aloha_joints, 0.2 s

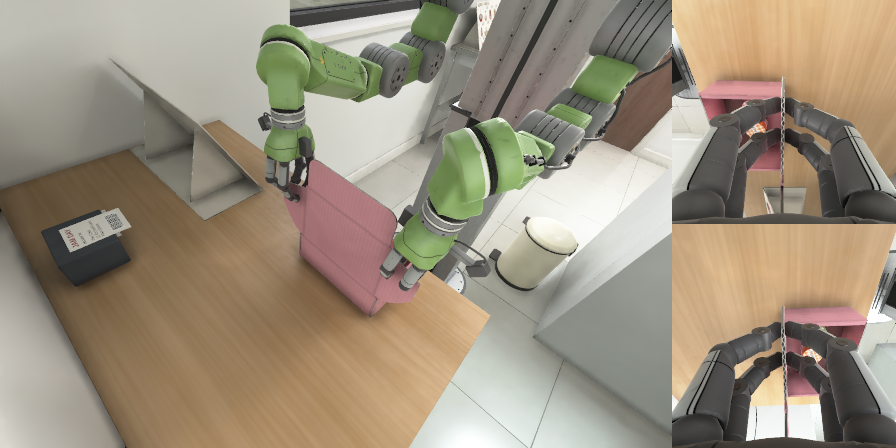R joints -3 19 60 33 130 143 -51, 608 -141 188, 0 10 -99, -100 1 0, 0, tips 18 -7 146, 18 6 146, -18 7 147, -18 -6 146. L joints -3 19 59 34 129 144 -51, 607 141 188, 0 -10 -99, 100 1 0, 0, tips 18 5 146, 18 -8 146, -18 -7 146, -18 5 146. Torso joints 734. Base. Camera 939 239 619, -55 -42 -72, -69 71 11
[-0.057, 0.334, 1.022, 0.595, 2.253, 2.520, -0.896, 0.00, 0.018, 0.005, 0.146, 0.018, -0.008, 0.146, -0.018, -0.007, 0.146, -0.018, 0.005, 0.146, -0.060, 0.334, 1.039, 0.567, 2.263, 2.501, -0.882, 0.00, 0.018, -0.007, 0.146, 0.018, 0.006, 0.146, -0.018, 0.007, 0.147, -0.018, -0.006, 0.146, 0.734, 0.000, 0.000, 0.000]

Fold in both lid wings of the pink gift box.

[-0.058, 0.300, 1.033, 0.637, 2.236, 2.541, -0.805, 0.00, 0.018, -0.017, 0.134, 0.018, 0.024, 0.126, -0.018, 0.022, 0.127, -0.018, -0.024, 0.127, -0.061, 0.301, 1.053, 0.608, 2.245, 2.524, -0.793, 0.00, 0.018, 0.013, 0.134, 0.018, -0.022, 0.128, -0.018, -0.025, 0.127, -0.018, 0.025, 0.127, 0.734, 0.000, 0.000, 0.000]
